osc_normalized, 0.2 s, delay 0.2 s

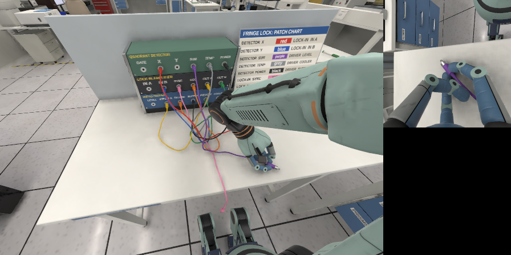R 245 -89 877, -44 -60 -66, 40 53 -75, 19, tips 0 28 102, 11 5 145, -11 5 145. Base. Head -9 49. Camera 96 198 1276, 65 -10 -75, -15 -99 0

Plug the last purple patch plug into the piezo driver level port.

[0.007, 0.002, 0.099, 0.001, -0.001, 0.042, 0.94, 0.000, 0.000, 0.000, 0.000, 0.000, 0.000, 0.000, 0.000, 0.000, 0.000, 0.000, 0.000, 0.000, 0.000]
